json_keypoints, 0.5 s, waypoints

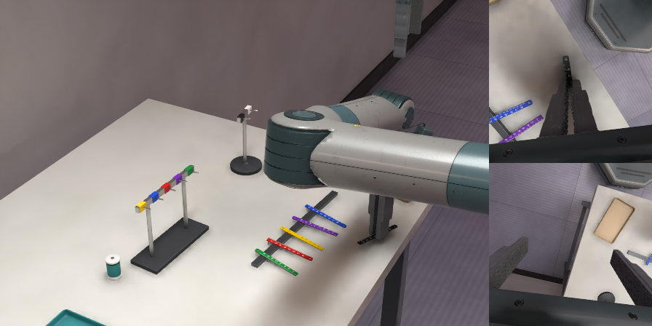R 500 -399 278, 0 0 -100, 0 100 0, 128. L 450 -50 26, 0 0 -100, -85 53 0, 8. Camera 175 1225 969, 34 -78 -52, -92 -39 -1
{"right": {"points": [500.6, -399.7, 397.9, 500.3, -473.4, 277.7, 500.3, -325.4, 278.1]}, "left": {"points": [449.9, -50.5, 146.4, 438.1, -42.9, 26.4, 461.8, -57.7, 26.4]}}

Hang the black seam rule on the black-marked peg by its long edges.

{"right": {"points": [500.0, -399.5, 398.0, 499.9, -473.3, 277.9, 499.9, -325.3, 278.1]}, "left": {"points": [449.3, -51.0, 163.8, 440.8, -45.5, 43.8, 457.8, -56.0, 43.7]}}
